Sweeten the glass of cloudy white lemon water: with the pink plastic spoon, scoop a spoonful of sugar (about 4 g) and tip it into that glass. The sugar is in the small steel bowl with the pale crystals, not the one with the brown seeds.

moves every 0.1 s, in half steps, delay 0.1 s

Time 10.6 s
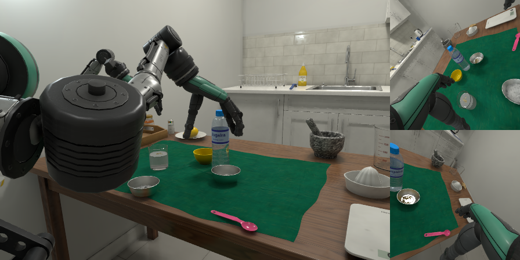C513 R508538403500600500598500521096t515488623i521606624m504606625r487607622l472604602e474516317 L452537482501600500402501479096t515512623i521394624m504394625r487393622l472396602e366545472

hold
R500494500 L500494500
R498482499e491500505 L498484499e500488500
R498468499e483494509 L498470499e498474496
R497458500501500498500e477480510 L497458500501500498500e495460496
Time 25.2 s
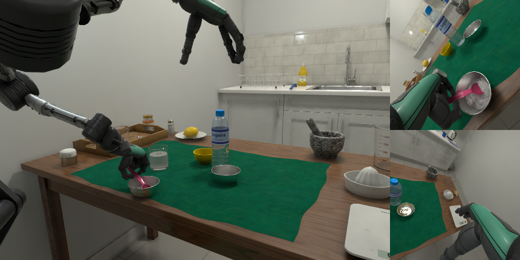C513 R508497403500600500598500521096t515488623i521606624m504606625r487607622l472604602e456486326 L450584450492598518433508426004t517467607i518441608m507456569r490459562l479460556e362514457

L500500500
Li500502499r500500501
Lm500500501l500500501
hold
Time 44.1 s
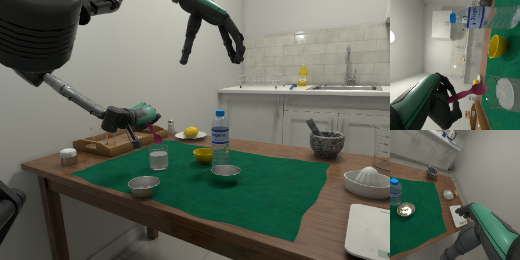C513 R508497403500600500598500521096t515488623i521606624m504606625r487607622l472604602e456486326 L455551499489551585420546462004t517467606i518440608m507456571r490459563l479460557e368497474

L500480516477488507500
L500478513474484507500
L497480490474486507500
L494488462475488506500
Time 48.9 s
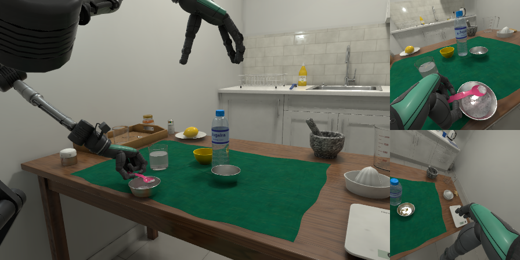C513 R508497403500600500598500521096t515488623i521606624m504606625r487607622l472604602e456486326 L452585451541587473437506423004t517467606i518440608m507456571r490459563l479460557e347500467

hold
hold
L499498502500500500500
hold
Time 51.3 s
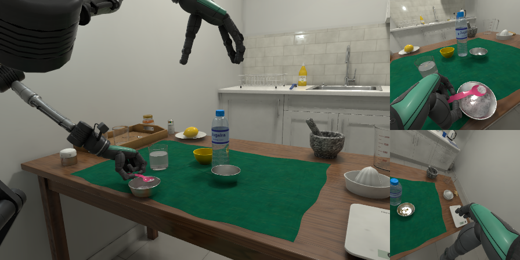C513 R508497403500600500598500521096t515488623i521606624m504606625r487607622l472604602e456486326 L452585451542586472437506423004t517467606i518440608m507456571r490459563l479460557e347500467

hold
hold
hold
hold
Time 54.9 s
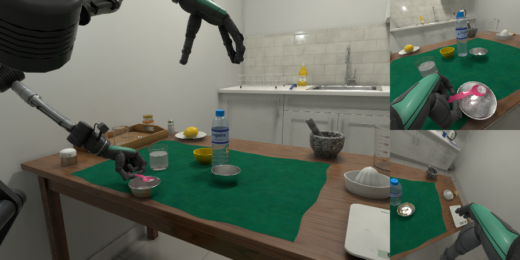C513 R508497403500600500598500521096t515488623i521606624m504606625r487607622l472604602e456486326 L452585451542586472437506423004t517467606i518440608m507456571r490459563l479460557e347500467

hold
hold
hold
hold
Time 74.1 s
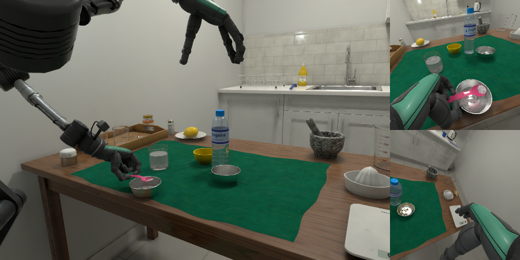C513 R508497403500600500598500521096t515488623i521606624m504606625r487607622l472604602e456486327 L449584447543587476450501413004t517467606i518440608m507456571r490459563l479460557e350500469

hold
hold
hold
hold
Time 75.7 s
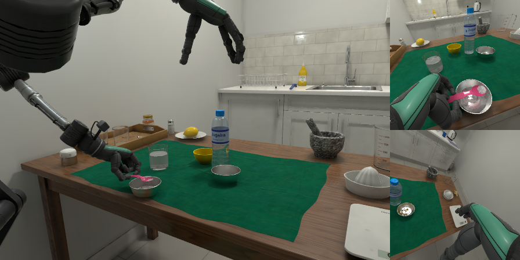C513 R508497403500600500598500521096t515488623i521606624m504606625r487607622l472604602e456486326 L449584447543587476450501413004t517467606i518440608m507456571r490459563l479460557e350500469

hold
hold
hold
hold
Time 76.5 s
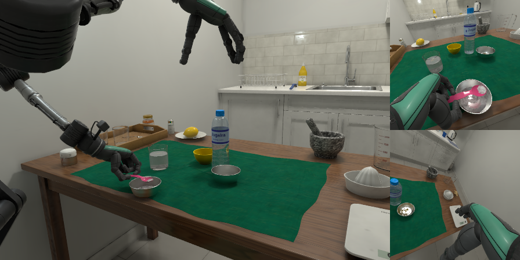C513 R508497403500600500598500521096t515488623i521606624m504606625r487607622l472604602e456486326 L449584447543587476450501413004t517467606i518440608m507456571r490459563l479460557e350500469

hold
hold
hold
hold
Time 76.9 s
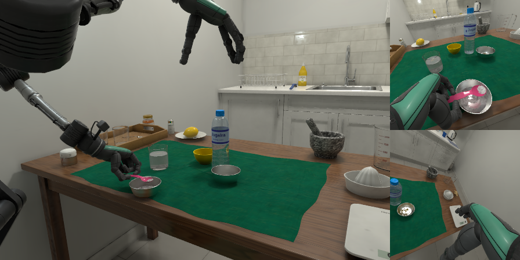C513 R508497403500600500598500521096t515488623i521606624m504606625r487607622l472604602e456486326 L449584447543587476450501413004t517467606i518440608m507456571r490459563l479460557e350500469

hold
hold
hold
hold
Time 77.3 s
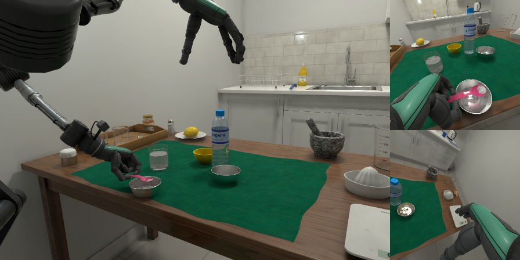C513 R508497403500600500598500521096t515488623i521606624m504606625r487607622l472604602e456486326 L449584447543587476450501413004t517467606i518440608m507456571r490459563l479460557e350500469

hold
hold
hold
hold
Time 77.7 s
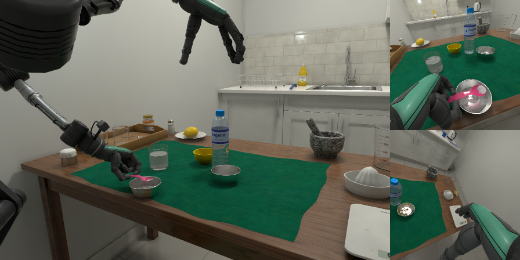C513 R508497403500600500598500521096t515488623i521606624m504606625r487607622l472604602e456486326 L449584447543587476450501413004t517467606i518440608m507456571r490459563l479460557e350500469

hold
hold
hold
hold
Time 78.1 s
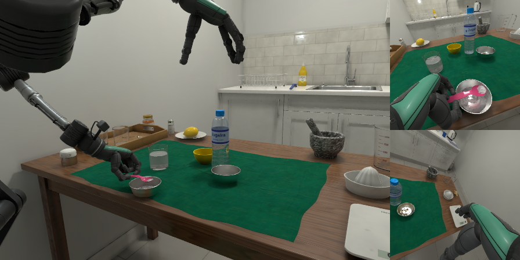C513 R508497403500600500598500521096t515488623i521606624m504606625r487607622l472604602e456486326 L449584447543587476450501413004t517467606i518440608m507456571r490459563l479460557e350500469

hold
hold
hold
hold
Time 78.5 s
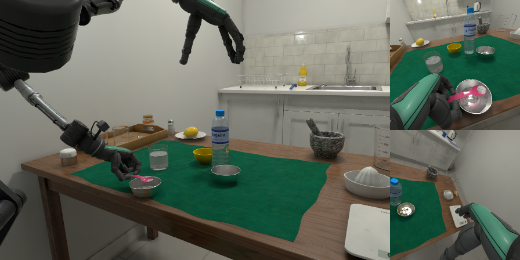C513 R508497403500600500598500521096t515488623i521606624m504606625r487607622l472604602e456486326 L449584447543587476450501413004t517467606i518440608m507456571r490459563l479460557e350500469

hold
hold
hold
hold
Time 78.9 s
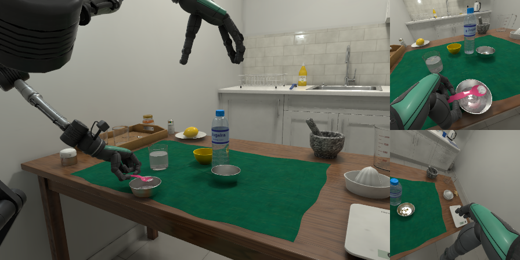C513 R508497403500600500598500521096t515488623i521606624m504606625r487607622l472604602e456486326 L449584447543587476450501413004t517467606i518440608m507456571r490459563l479460557e350500469

hold
hold
hold
hold
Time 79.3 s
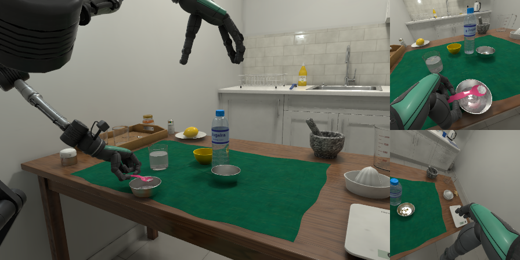C513 R508497403500600500598500521096t515488623i521606624m504606625r487607622l472604602e456486326 L449584447543587476450501413004t517467606i518440608m507456571r490459563l479460557e350500469

hold
hold
hold
hold
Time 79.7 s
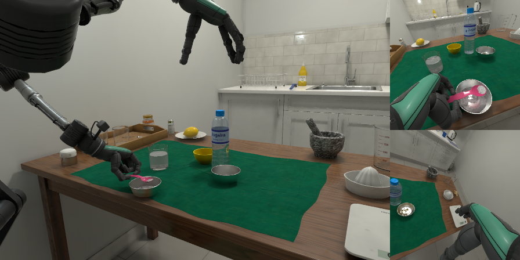C513 R508497403500600500598500521096t515488623i521606624m504606625r487607622l472604602e456486326 L449584447543587476450501413004t517467606i518440608m507456571r490459563l479460557e350500469

hold
hold
hold
hold
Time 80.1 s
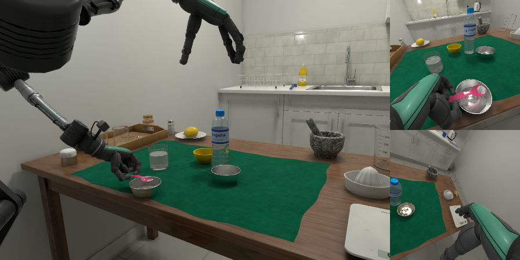C513 R508497403500600500598500521096t515488623i521606624m504606625r487607622l472604602e456486326 L449584447543587476450501413004t517467606i518440608m507456571r490459563l479460557e350500469

hold
hold
hold
hold
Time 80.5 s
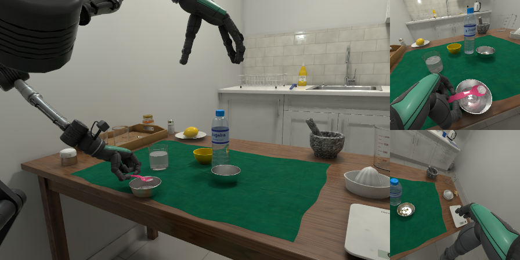C513 R508497403500600500598500521096t515488623i521606624m504606625r487607622l472604602e456486326 L449584447543587476450501413004t517467606i518440608m507456571r490459563l479460557e350500469

L500488503
L500472510498502499500
L501458521
L502446530498502499500
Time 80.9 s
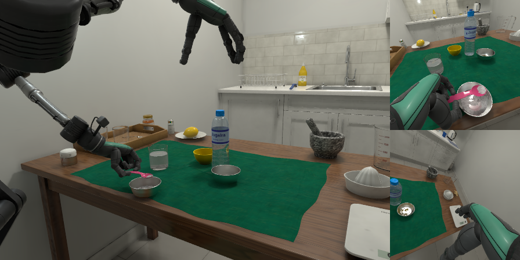C513 R508497403500600500598500521096t515488623i521606624m504606625r487607622l472604602e456486327 L449580449543587475450500414004t517467606i518440608m507456571r490459563l479460557e350497471

L503442545497504500500
L503446561497506500500
L505464575498508499500
L503482584498508499500
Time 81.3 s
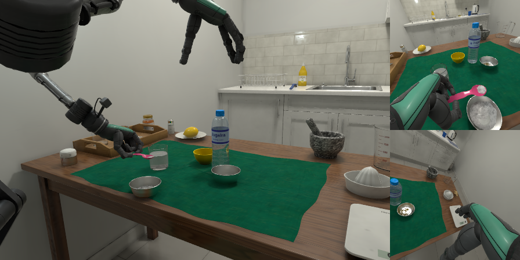C513 R508497403500600500598500521096t515488623i521606624m504606625r487607622l472604602e456486327 L450568462543586472446500416004t517467606i518440608m507456571r490459563l479460557e352478481

L502494588497506500500
L502500588497506500500
L502502591497508498500
L501502590498508499500
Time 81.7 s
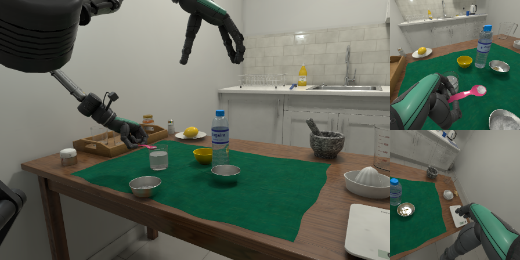C513 R508497403500600500598500521096t515488623i521606624m504606625r487607622l472604602e456486326 L450568478542585469442498418004t517467606i518440608m507456571r490459563l479460557e354470484

L501502590498506499500
L502500588498506499500
L503502581498506499500
L503502571497506500500
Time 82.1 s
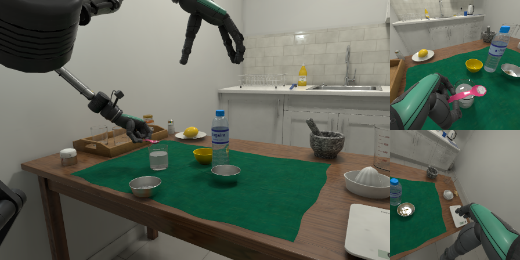C513 R508497403500600500598500521096t515488623i521606624m504606625r487607622l472604602e456486326 L451568497541584465438498422004t517467606i518440608m507456571r490459563l479460557e355470484

L504502554498504499500
L503498538500502500500
L498502516
L501498506500500500500
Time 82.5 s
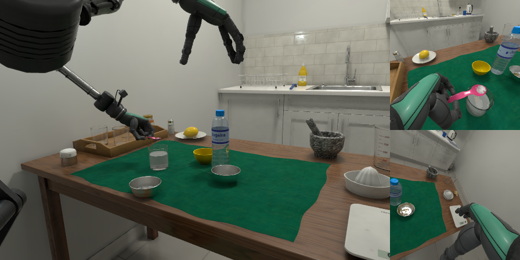C513 R508497403500600500598500521096t515488623i521606624m504606625r487607622l472604602e456486326 L451568508540584463436497423004t517467606i518440608m507456571r490459563l479460557e357472484

hold
hold
hold
hold
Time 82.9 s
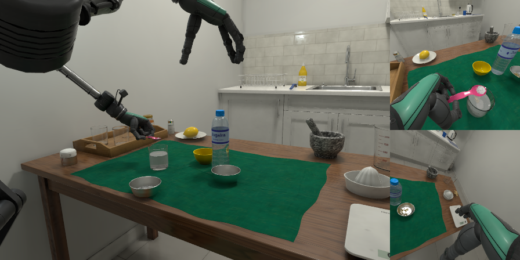C513 R508497403500600500598500521096t515488623i521606624m504606625r487607622l472604602e456486326 L451568508540584463436496423004t517467606i518440608m507456571r490459563l479460557e358472484

hold
hold
hold
hold
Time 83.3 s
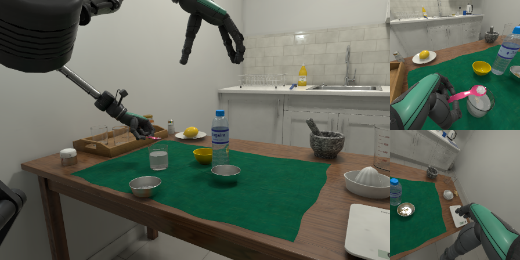C513 R508497403500600500598500521096t515488623i521606624m504606625r487607622l472604602e456486327 L451568508540584463436497423004t517467606i518440608m507456571r490459563l479460557e357472484

hold
hold
hold
hold
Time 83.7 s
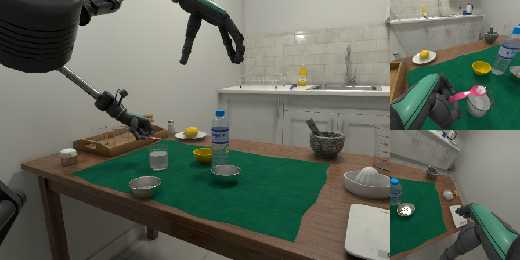C513 R508497403500600500598500521096t515488623i521606624m504606625r487607622l472604602e456486326 L451568508540584463436497423004t517467606i518440608m507456571r490459563l479460557e357472484

hold
hold
hold
hold
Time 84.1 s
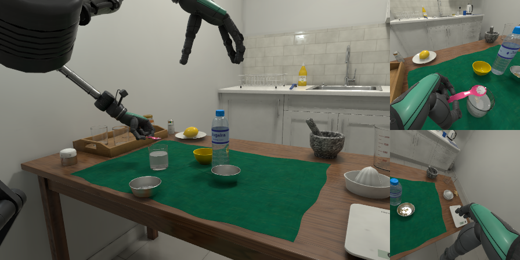C513 R508497403500600500598500521096t515488623i521606624m504606625r487607622l472604602e456486326 L451568508540584463436497423004t517467606i518440608m507456571r490459563l479460557e357472484

hold
hold
hold
hold
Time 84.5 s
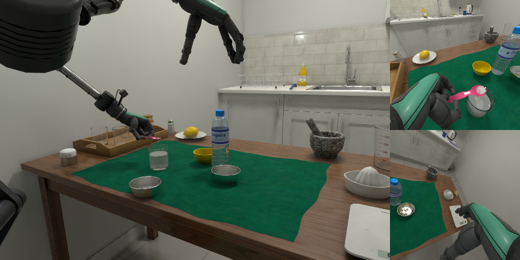C513 R508497403500600500598500521096t515488623i521606624m504606625r487607622l472604602e456486326 L451568508540584463436497423004t517467606i518440608m507456571r490459563l479460557e357472484

hold
hold
hold
hold
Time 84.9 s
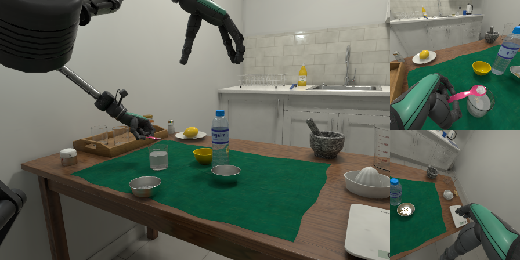C513 R508497403500600500598500521096t515488623i521606624m504606625r487607622l472604602e456486326 L451568508540584463436497423004t517467606i518440608m507456571r490459563l479460557e357472484

hold
hold
hold
hold
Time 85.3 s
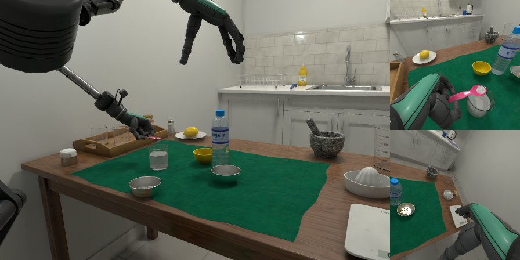C513 R508497403500600500598500521096t515488623i521606624m504606625r487607622l472604602e456486326 L451568508540584463436497423004t517467606i518440608m507456571r490459563l479460557e357472484

hold
hold
L501494498510500503500
L503488500518502506500
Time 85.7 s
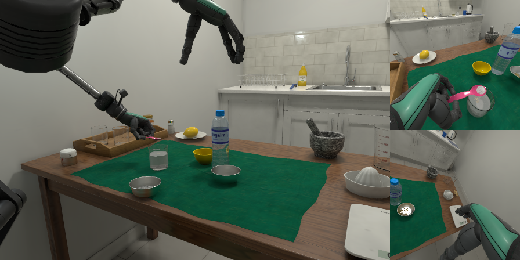C513 R508497403500600500598500521096t515488623i521606624m504606625r487607622l472604602e456486326 L451568508540584463436497423004t517467606i518440608m507456571r490459563l479460557e357472484

L503482500525502510500
L501482498533500513500
L498484496536500516500
L499482494536500516500
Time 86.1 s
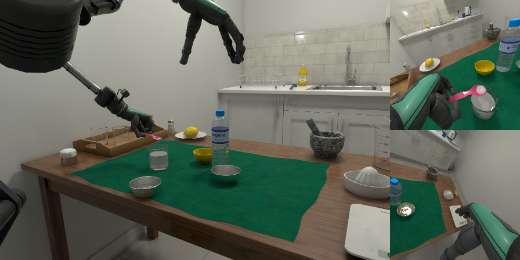C513 R508497403500600500598500521096t515488623i521606624m504606625r487607622l472604602e456486326 L451565508532593482436508424004t517467606i518440608m507456571r490459563l479460557e359466485

L502482494534500514500
L505482494534500514500
L506482492536500513500
L505482491536500513500
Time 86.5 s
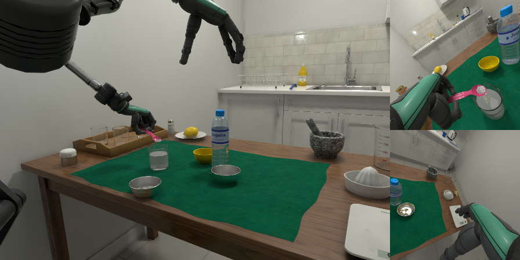C513 R508497403500600500598500521096t515488623i521606624m504606625r487607622l472604602e456486327 L451562508521597507434520427004t517467606i518440608m507456571r490459563l479460557e359465485

L504484488534500514500
L504484488534500514500
L506484487536500513500
L507486485536500513500
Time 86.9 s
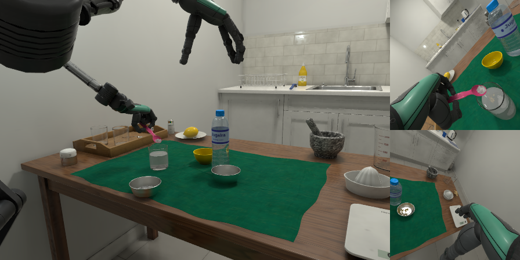C513 R508497403500600500598500521096t515488623i521606624m504606625r487607622l472604602e456486327 L451558507511594532431531434004t517467606i518440608m507456571r490459563l479460557e360469485

L507488485534500514500
L507488485534500514500
L508488483536500516500
L508490481537500514500e523542487
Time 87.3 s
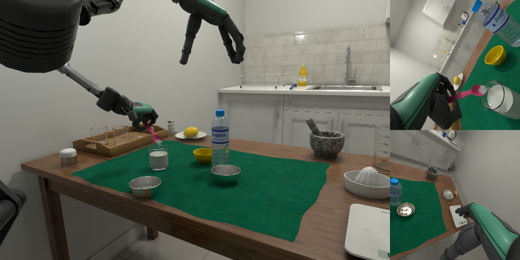C513 R508497403500600500598500521096t515488623i521606624m504606625r487607622l472604602e456486327 L452555504502583555428539443004t517467606i518440608m507456571r490459563l479460557e363477483

L506492482536500513500
L508492483534500514500
L506496482534500514500
L508496481533500513500
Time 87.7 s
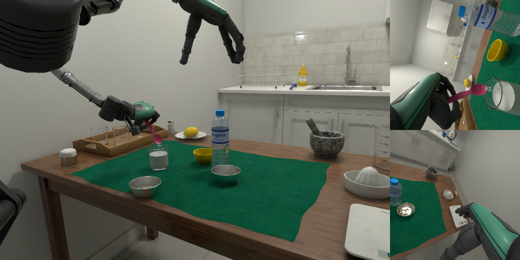C513 R508497403500600500598500521096t515488623i521606624m504606625r487607622l472604602e456486326 L454552501493566575423544454004t517467606i518440608m507456571r490459563l479460557e368486480

L507496485525500510500
L503498490518500506500
L501500496
L500500497
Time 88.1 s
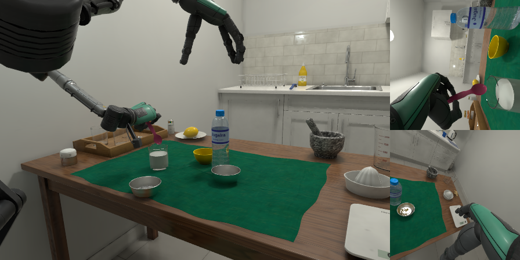C513 R508497403500600500598500521096t515488623i521606624m504606625r487607622l472604602e456486326 L455551499490552585420546462004t517467606i518440608m507456571r490459563l479460557e372493477

L500500500500500500500
L500500500
hold
L500498500
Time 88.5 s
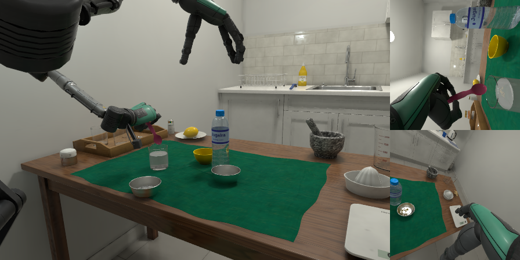C513 R508497403500600500598500521096t515488623i521606624m504606625r487607622l472604602e456486326 L455551499489551585420546462004t517467606i518440608m507456571r490459563l479460557e372493476

L499492504493496502500
L500486510485492506500
L500480516477486507500
L500478513473484509500
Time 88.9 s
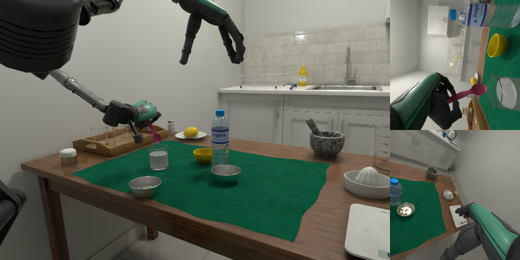C513 R508497403500600500598500521096t515488623i521606624m504606625r487607622l472604602e456486326 L454550500485557581420541456004t517467606i518440608m507456571r490459563l479460557e372491477

L498482486472484506500
L493490454473484505500
L489498423474484500500
L486500405476484499500e518522486
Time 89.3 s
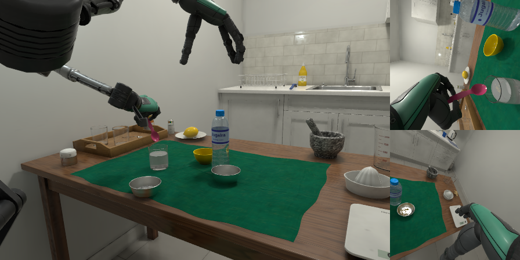C513 R508497403500600500598500521096t515488623i521606624m504606625r487607622l472604602e456486326 L453548494473571565425527439004t517467606i518440608m507456571r490459563l479460557e373489479

L484504398477484497500e521526483
L484506398478484498500
L482510400478484498500
L483518402478484495500
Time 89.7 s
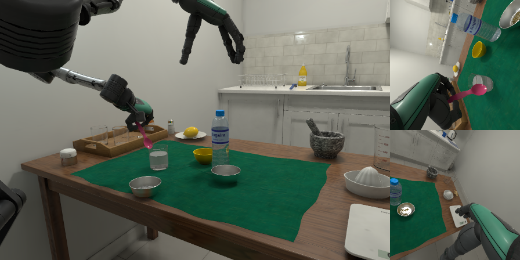C513 R508497403500600500598500521096t515488623i521606624m504606625r487607622l472604602e456486326 L449549472469581549433518428004t517467606i518440608m507456571r490459563l479460557e376495475

L486540415482486496500
L488562432486488499500
L492566453488492499500
L495556471
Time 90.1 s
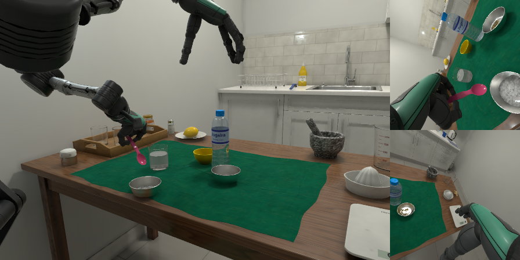C513 R508497403500600500598500521096t515488623i521606624m504606625r487607622l472604602e456486326 L446559454466587535441509420004t517467606i518440608m507456571r490459563l479460557e379505467

L497538485496498499500
L498524493
L500512497
hold
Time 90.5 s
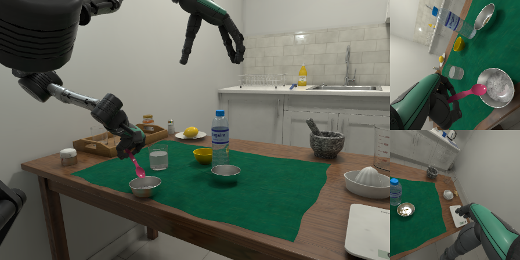C513 R508497403500600500598500521096t515488623i521606624m504606625r487607622l472604602e456486326 L446567451466588532442507419004t517467606i518440608m507456571r490459563l479460557e378509463

hold
hold
hold
L500516500
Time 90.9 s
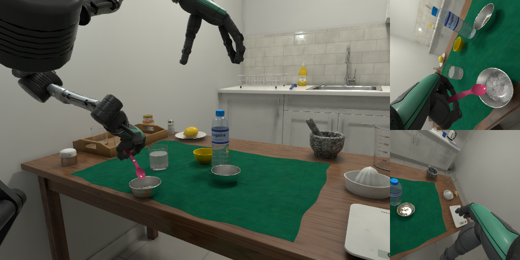C513 R508497403500600500598500521096t515488623i521606624m504606625r487607622l472604602e456486326 L446567451466589532442507419004t517467606i518440608m507456571r490459563l479460557e378509463

L498532499
L497540500500500497500e502506494
L497540500498500496500
L499536502497500495500
